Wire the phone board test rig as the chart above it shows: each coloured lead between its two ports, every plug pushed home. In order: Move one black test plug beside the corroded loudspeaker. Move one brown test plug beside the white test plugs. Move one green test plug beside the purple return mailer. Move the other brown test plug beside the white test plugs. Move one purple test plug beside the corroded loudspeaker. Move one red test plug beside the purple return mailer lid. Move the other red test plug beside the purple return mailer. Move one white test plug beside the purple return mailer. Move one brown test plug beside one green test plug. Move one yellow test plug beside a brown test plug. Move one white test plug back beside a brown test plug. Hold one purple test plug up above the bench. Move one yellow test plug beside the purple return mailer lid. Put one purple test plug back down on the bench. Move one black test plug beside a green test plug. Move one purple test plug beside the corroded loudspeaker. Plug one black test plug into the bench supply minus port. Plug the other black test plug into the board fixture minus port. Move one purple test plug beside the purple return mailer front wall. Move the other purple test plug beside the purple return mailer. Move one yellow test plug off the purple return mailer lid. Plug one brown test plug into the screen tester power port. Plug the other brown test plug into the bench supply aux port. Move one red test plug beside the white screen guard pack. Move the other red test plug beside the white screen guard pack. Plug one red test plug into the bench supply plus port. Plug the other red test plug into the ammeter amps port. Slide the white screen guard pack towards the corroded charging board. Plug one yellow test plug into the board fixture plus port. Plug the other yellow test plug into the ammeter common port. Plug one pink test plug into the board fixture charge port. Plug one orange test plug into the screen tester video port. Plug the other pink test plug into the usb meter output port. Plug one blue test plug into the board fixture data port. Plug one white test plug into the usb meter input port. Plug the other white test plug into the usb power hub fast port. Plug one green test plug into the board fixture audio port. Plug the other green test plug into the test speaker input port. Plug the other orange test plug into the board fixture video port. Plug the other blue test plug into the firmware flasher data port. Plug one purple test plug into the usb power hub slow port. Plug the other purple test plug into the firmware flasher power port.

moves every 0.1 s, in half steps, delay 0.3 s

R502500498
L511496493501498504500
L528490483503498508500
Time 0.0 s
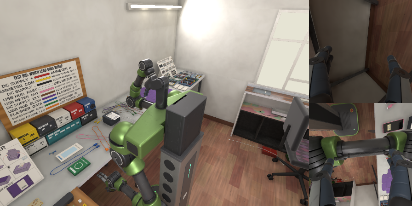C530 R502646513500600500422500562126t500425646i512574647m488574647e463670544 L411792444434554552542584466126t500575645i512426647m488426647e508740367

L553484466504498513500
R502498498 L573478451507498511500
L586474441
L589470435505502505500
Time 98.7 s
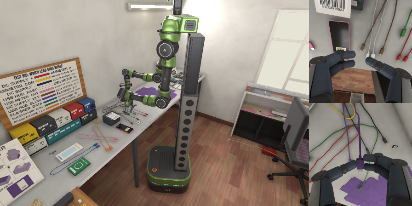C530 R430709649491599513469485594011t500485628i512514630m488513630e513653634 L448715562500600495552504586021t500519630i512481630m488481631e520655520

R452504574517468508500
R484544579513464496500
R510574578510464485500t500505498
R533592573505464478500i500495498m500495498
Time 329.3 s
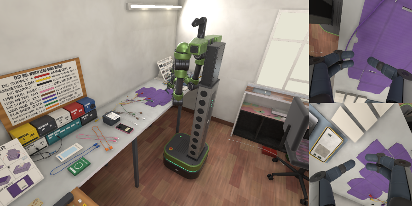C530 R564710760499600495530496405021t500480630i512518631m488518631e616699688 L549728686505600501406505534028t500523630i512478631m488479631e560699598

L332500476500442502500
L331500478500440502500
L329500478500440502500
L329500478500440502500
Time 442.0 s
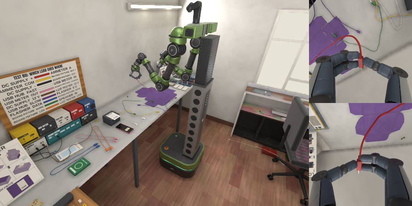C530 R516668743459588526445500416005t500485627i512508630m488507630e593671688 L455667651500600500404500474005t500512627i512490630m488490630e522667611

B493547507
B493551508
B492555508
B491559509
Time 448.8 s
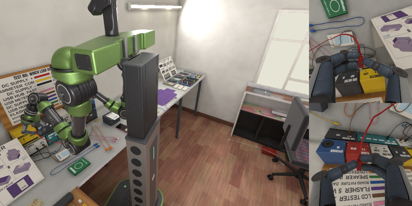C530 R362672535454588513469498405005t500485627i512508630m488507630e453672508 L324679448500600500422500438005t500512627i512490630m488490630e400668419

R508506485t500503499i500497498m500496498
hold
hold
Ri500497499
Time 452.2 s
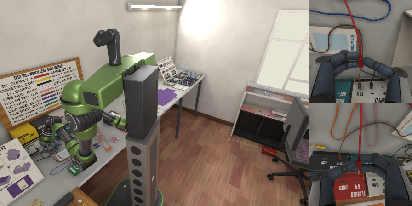C530 R366712526453588509472495404005t500485628i512508630m488507630e462705508 L327726455500600500434500425005t500512627i512490630m488490630e403701420

R502554500e498556500 L502554500e498556502
R502554500e498556500 L502554500e498556502
R502552498e498556500 L502552498e498556502
R502544498e494556499 L500544498e496554503
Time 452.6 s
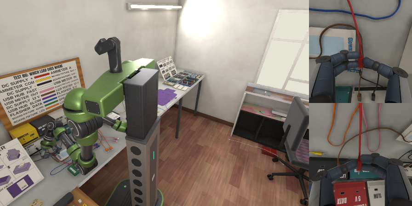C530 R366720526453588509472495404005t500485628i512508630m488507630e462714508 L327734455500600500434500425005t500512627i512490630m488490630e403710420

R502532498e492546499 L500532498e496546503
R500520500e492530499 L502526498e498530502
R498510500
L500524498
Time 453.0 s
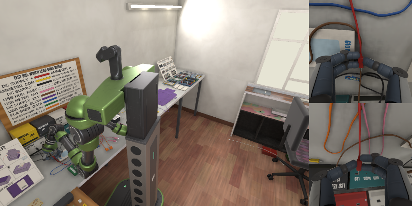C530 R366730526453588509472495404005t500485628i512508630m488507630e461723508 L327742456500600500434500425005t500513627i512490628m488491628e402719420

hold
hold
hold
hold
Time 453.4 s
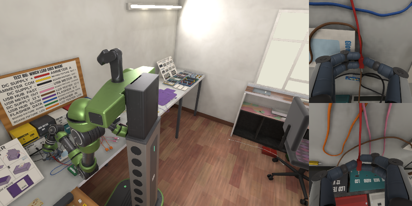C530 R366731526453588509472495404005t500485628i512508630m488507630e460727508 L328742456500600501434501425005t500513627i512491627m488491627e401723421

hold
hold
hold
hold
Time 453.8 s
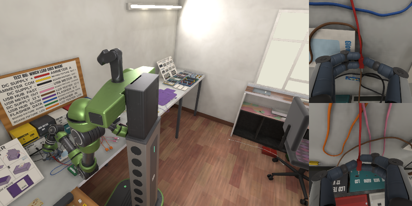C530 R366731526453588509472495404005t500485628i512508630m488507630e460727507 L328742456500600501434501425005t500513627i512491626m488491627e401723421

hold
L501502492496502503500
L502478486495504507500
L497442477494506513500
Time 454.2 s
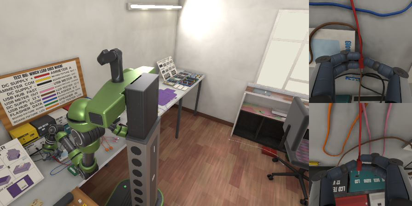C530 R366731526453588509472495404005t500485628i512508630m488507630e460727508 L328742456500600501433501425005t500513627i512491626m488491627e401723421

L494402471495506520500t500494498i500504499m500505499
L490368466494508528500
L491352463492508531500m500506497
L491344461488506533500t500494497m500505498
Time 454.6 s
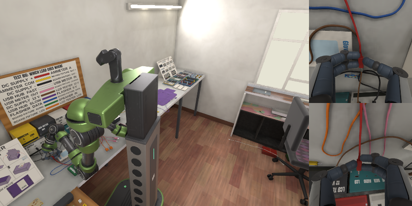C530 R366732526453588509472495404005t500485628i512508630m488507630e460727508 L327738454496600499432497427005t500513627i512490629m488491629e402723421

R500498498 L493342461484504530500m500506498
R497484490502498500500 L497340461482500528500
R491468475504496502500 L499340462481498526500
R478450449503488504500 L503340460481494522500
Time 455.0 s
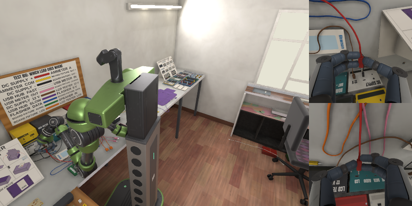C530 R366731526453588509472495404005t500485628i512508630m488507630e460727508 L325714448479598495431482430005t500512628i512491629m488491630e399722423

R463440425503482508500 L506340456483490520500
R452432401502474512500 L507346446486484518500
R444428386502468514500 L507354432490480515500
R441426376502466514500 L508374410493476511500
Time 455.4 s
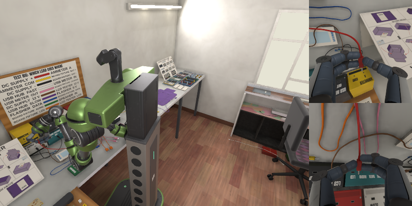C530 R364726521452587509476497403005t500485628i512508630m488507630e457727507 L324688441466593485435465432005t500512628i512491629m488491630e391717431

R440426369500466514500t500505498i500496498m500495498 L506394390495472509500
R440424367500468514500 L504418373495470507500
R440424367500470512500t500506497i500495497m500494497 L500434361497470506500
R440424367501472510500t500505498 L497444352499470508500
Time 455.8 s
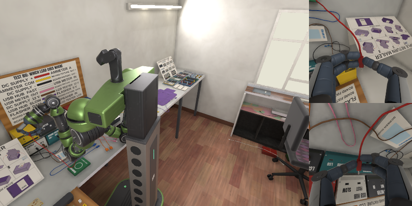C530 R355715503445583502492497400005t500485628i512508630m488507630e447726504 L325665430460589476446457428005t500512628i512491629m488491630e378706440

R441424365499474508500t500504499i500496498m500495498 L493448348501472510500
R441424365499476508500 L490450345500474512500
R441422365497476506500 L488450343500476512500
R441422365498476504500t500505498m500495497 L490450341498480514500
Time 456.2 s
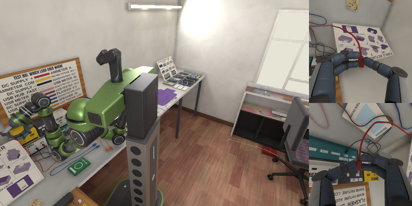C530 R344703481440580493509498400005t500485628i512508630m488507630e434722495 L324654407462587469461454420005t500512628i512491629m488491630e364699435

R443420366496478501500 L495448338498484514500
R444422368496478499500t500506497i500495497m500494496 L501448337496488514500
R446420370494478497500i500494497 L505448337496490514500
R448422370494478497500t500507496m500493496 L507448340496492512500
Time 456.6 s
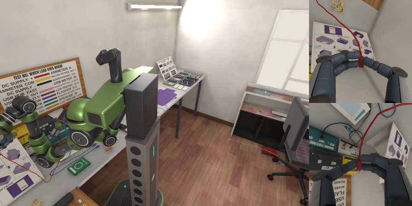C530 R334690459439578484522498402005t500485628i512508630m488507631e420714482 L321646381460585465474453416005t500512628i512491629m488491630e353693418

R450422375494478499500 L508446342496494512500
R453426381496478503500 L510448346498494512500
R457432394495478505500 L511448350498494512500
R465446413495482505500 L512450360500492512500
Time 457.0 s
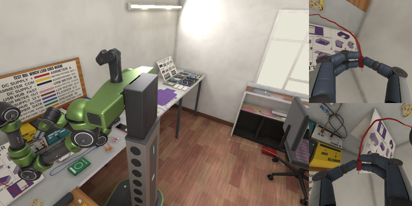C530 R326679440443579477532495405004t500486628i512507630m488507631e408701469 L321639358457582462482451415005t500512628i512491629m488491630e348687394

R472458436496486503500 L512454373498494512500
R483476463 L509462396497494510500
L506472422497496508500
L504482454497498506500
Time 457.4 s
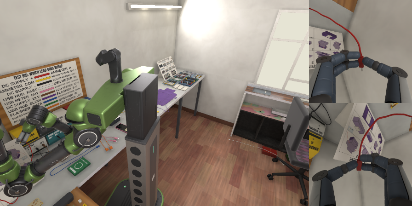C530 R318668420445577468544494410004t500486628i512507630m488507631e402688459 L322630330454579460488450414005t500512628i512491629m488491630e350681371

L503490478
hold
L502498500498500502500
R504498501
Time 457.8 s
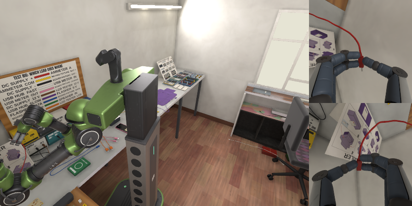C530 R316666416446577466546493411004t500486628i512507630m488507631e400684457 L323626317452577458492448415005t500512628i512491629m488491630e354677359

hold
hold
hold
hold
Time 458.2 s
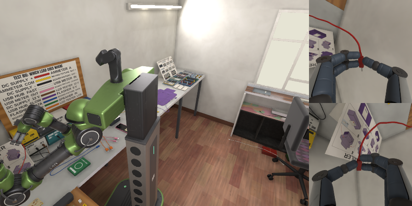C530 R316666416446577466546493411004t500486628i512507630m488507631e400684457 L322625317451576457492447415005t500512628i512491629m488491630e355678358

R503496504 L505496505
hold
hold
hold
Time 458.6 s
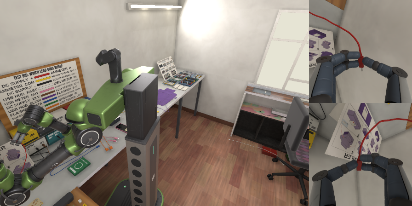C530 R316666416446577466546493411004t500486628i512507630m488507631e400684457 L322626317451576457492447415005t500512628i512491629m488491630e355678358

hold
hold
hold
R504490501e500490500 L504490501e500492500
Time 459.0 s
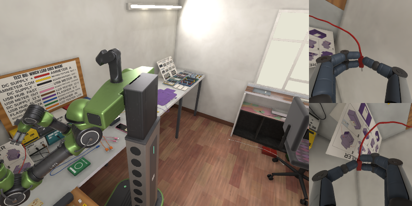C530 R316665417446577466546493411004t500486628i512507630m488507631e400684457 L323625317451576457492447415005t500512628i512491629m488491630e354678358

R504474501e500474500 L504474501e500476500
R504454501e498456498 L504454501e500458500
R504440502e496442498 L504440502e498444500
R504436502e496438498 L504434502e496440499
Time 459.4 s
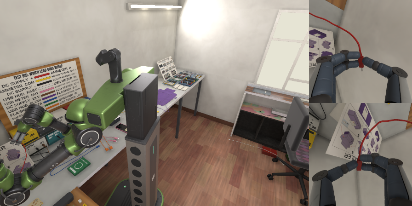C530 R316665417446577466546493411004t500486628i512507630m488507631e400684457 L323625317451576457492447415005t500512628i512491629m488491630e354678358

R504442502e498442500 L504440502e500444500
R502456502e502452502 L504454502e504458502
hold
hold
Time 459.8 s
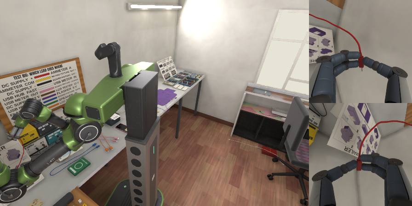C530 R316656417445577466546493411004t500486628i512507630m488507631e400677457 L323616317451576457492447415005t500512628i512491629m488491630e354669358

hold
hold
hold
B500500498
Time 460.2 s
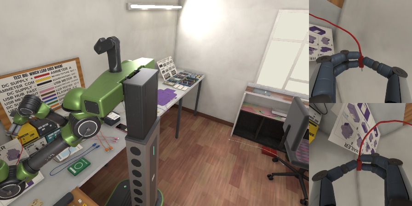C530 R316652417446577466546493411004t500486628i512507630m488507631e400671458 L323612317451576457492447415005t500512628i512491629m488491630e355664358

B498500490
B496499476
B494499460
B492499447
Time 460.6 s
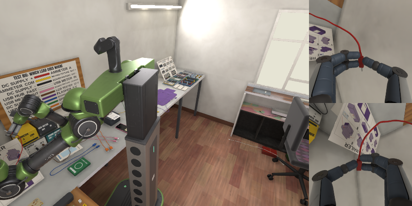C530 R316652417445577466546493411004t500486628i512507630m488507631e400671458 L322612318451576457492447415005t500512628i512491629m488491630e354664358

B490499437
B489499430
B489499426
R504498499 B489499426
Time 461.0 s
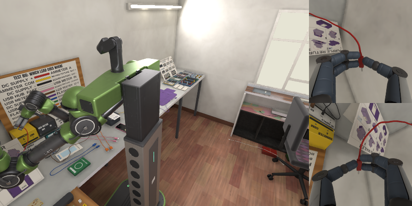C530 R316652435442577473534493406004t500486628i512507630m488507631e404671463 L309612336446576464481447417005t500512628i512491629m488491630e348664370

B490499430
B491499437
B492499447
B494500459
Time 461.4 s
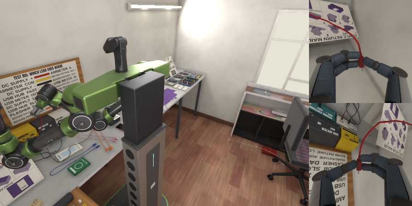C530 R321652465437577486513493401004t500486628i512507630m488507631e413671474 L294612369439576476464447423005t500512628i512491629m488491630e338664394

B496500474
hold
hold
hold
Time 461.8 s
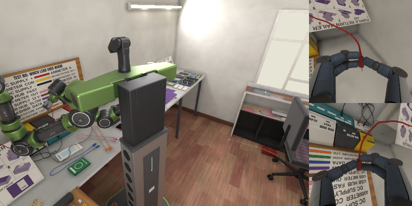C530 R327652484436577495499493400004t500486628i512507630m488507631e420671480 L287611394437576485454447429005t500512628i512491629m488491630e334664413

L504498501i500504499m500506496
hold
hold
hold
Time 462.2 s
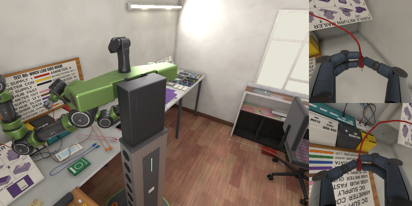C530 R328652485436577496498493400004t500486628i512507630m488507631e421671481 L286612395437576486453447429005t500512628i512491629m488491630e334664416

hold
hold
hold
hold
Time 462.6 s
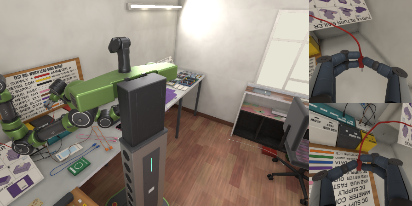C530 R328652485436577496498493400004t500486628i512507630m488507631e421671481 L286612395437576486453447429005t500512628i512491630m488491630e334664416

hold
R504482501 L511514493502496498500
R504468501 L518532484503492494500
R504456501 L530562472507486491500
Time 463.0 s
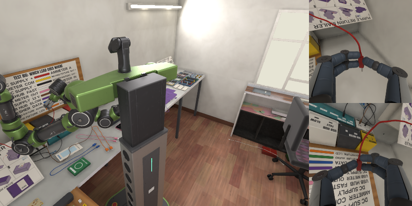C530 R328652485436577496498493400004t500486628i512507630m488507631e421671481 L286612395437576486453447429005t500512628i512491630m488491630e334664416

R504456499 L539586461510482487500
R504468499 L549610452512478485500
R504480499 L553622446512474483500i500505497m500506497
L553622446514474484500
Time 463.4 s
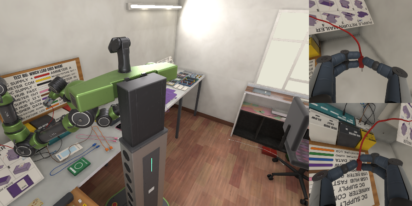C530 R328647485436577496498493400004t500486628i512507630m488507631e420669481 L289618392440578484455450426005t500512628i512491630m488491630e336667415

L549612450514476484500
L542590459512482487500
L532566470507486491500
L520538482
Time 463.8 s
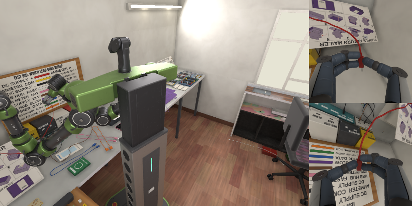C530 R328644485436577496498493400004t500486628i512507630m488507631e419666480 L296635385448584483461459418005t500512628i512491629m488491630e346680411

hold
L506504497500498498500
hold
hold
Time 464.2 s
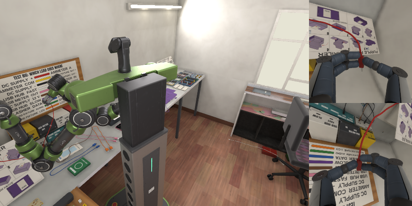C530 R328644485436577496498493400004t500486628i512507630m488507631e418666480 L302649379454587483466465412005t500512628i512491629m488491630e354689409

hold
hold
B499498496
B498493486
L504496502 B495486472
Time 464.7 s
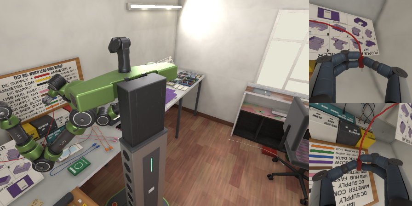C530 R328644485436577496498493400004t500486628i512507630m488507631e418666480 L302649379455588483466466412005t500512628i512491629m488491630e355689408

B491479457
B488474445
B487469435
B486466429
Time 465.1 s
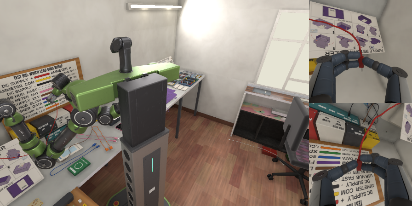C530 R333644494436577500493493400004t500486628i512507630m488507631e423666484 L301650389455588486461466414005t500512628i512491629m488491630e356689414

B484465426
B484465427
R501498496502500500500 B485467431
B488471438
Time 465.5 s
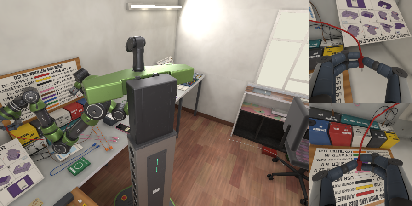C530 R360644524437577512474493404004t500486628i512507630m488507631e444666496 L309649428452588494446466423005t500512628i512491629m488491630e365689440

R500498498 B490476448
B493482462
B495489477
L499500496
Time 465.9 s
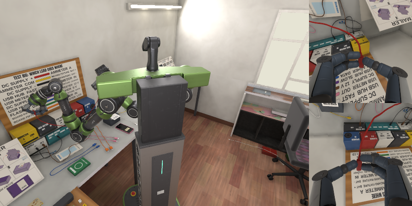C530 R389644546440576523457493410004t500486628i512507630m488507631e469666504 L321649460452588503433466434005t500512628i512491629m488491630e381689465

hold
hold
hold
hold
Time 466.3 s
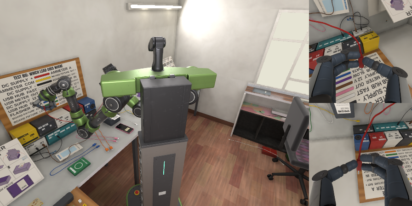C530 R402644554442576528450494413004t500486628i512507630m488507631e479666506 L328649473452588506428466439005t500512628i512491629m488491630e389689474

hold
hold
hold
hold
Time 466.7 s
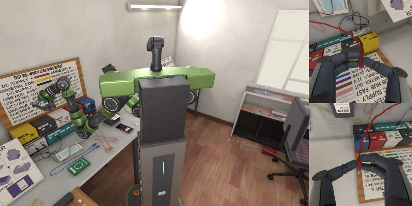C530 R401644554442577528450494413004t500486628i512507630m488507631e479666506 L327649473453588506428466439005t500512628i512491629m488491630e388689474

hold
hold
hold
hold
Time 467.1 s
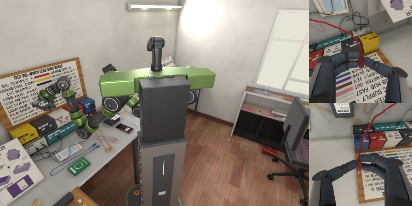C530 R401644554442577528450494413004t500486628i512507630m488507631e479666506 L327649473453588506428466439005t500512628i512491629m488491630e388689474

hold
hold
hold
R491508489500498498500 L495516495501498496500
